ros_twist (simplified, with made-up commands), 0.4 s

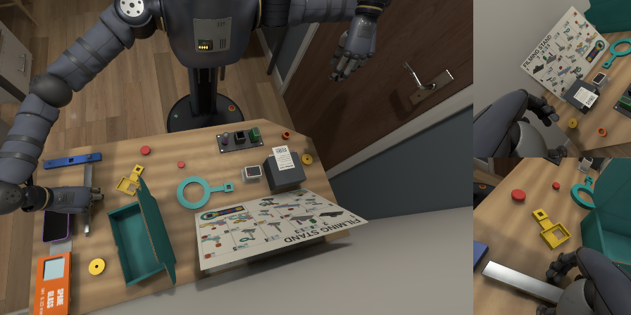R 515 -493 34, -21 -18 -96, 16 96 -21, 42, tips 15 18 124, 24 75 125, 6 76 125, -10 40 66, -21 39 59. L 380 300 333, 0 0 -100, -94 34 0, 37, tips 15 -21 124, 24 -72 126, 6 -73 126, -10 -40 66, -21 -39 59. Base. Camera 750 -140 784, -33 20 -92, 24 96 12

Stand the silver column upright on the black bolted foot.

right_twist: {linear: {x: -0.006, y: 0.000, z: -0.025}, angular: {x: 0.00, y: 0.00, z: 0.00}}
right_gripper: {position: 0.042}
right_thumb: {thumb_x: 0.000, thumb_y: 0.000, thumb_z: 0.000}
right_index: {index_x: 0.000, index_y: 0.000, index_z: 0.000}
right_middle: {middle_x: 0.000, middle_y: 0.000, middle_z: 0.000}
right_ring: {ring_x: 0.000, ring_y: 0.000, ring_z: 0.000}
right_little: {little_x: 0.000, little_y: 0.000, little_z: 0.000}
left_twist: {linear: {x: 0.000, y: 0.000, z: 0.000}, angular: {x: 0.00, y: 0.00, z: 0.00}}
left_gripper: {position: 0.037}
left_thumb: {thumb_x: 0.000, thumb_y: 0.000, thumb_z: 0.000}
left_index: {index_x: 0.000, index_y: 0.000, index_z: 0.000}
left_middle: {middle_x: 0.000, middle_y: 0.000, middle_z: 0.000}
left_ring: {ring_x: 0.000, ring_y: 0.000, ring_z: 0.000}
left_little: {little_x: 0.000, little_y: 0.000, little_z: 0.000}
cmd_vel: {linear: {x: 0.000, y: 0.000}, angular: {z: 0.000}}
